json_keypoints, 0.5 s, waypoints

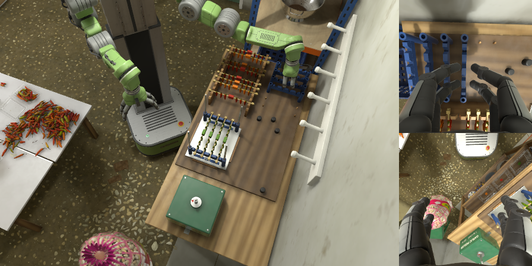R 441 -125 255, 0 0 -100, 0 100 0, 126, tips 18 -74 147, 18 74 147, -18 74 147, -18 -74 147. L 506 619 138, 14 14 -98, 72 -70 0, 18, tips 18 17 147, 18 -17 147, -18 -16 146, -18 16 146. Base. Camera 1180 -143 1373, -42 17 -89, 38 92 -1
{"right": {"points": [441.5, -125.2, 375.2, 441.3, -198.5, 255.4, 441.3, -52.4, 255.1], "thumb": [18.4, -73.8, 146.7], "index": [18.4, 73.6, 146.7], "middle": [-18.4, 73.6, 146.7], "ring": [-18.4, -73.7, 146.7]}, "left": {"points": [489.7, 602.0, 255.5, 519.6, 606.1, 137.8, 492.6, 632.2, 137.9], "thumb": [18.2, 16.9, 146.8], "index": [18.4, -16.6, 146.8], "middle": [-18.4, -16.4, 146.5], "ring": [-18.4, 16.4, 146.5]}, "base": [0.0, 0.0, 0.000]}

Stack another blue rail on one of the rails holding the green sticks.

{"right": {"points": [441.0, -126.1, 375.2, 440.9, -199.4, 255.4, 440.9, -53.3, 255.1]}, "left": {"points": [489.7, 608.0, 188.7, 520.2, 612.9, 71.2, 493.5, 638.9, 71.3], "index": [18.4, -16.1, 146.3], "middle": [-18.4, -16.5, 146.3], "ring": [-18.4, 16.1, 146.3]}, "base": [0.0, -0.2, 0.000]}
